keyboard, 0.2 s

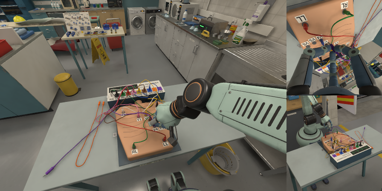R 47 408 240, -40 88 25, -77 -47 44, 9, tips 0 -18 146, 10 2 146, -9 0 145. Base. Head -13 46. Camera 587, 0 72 70, 100 0 0

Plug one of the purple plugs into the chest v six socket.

> d17 r1 w5 i1 q3 j2 x9
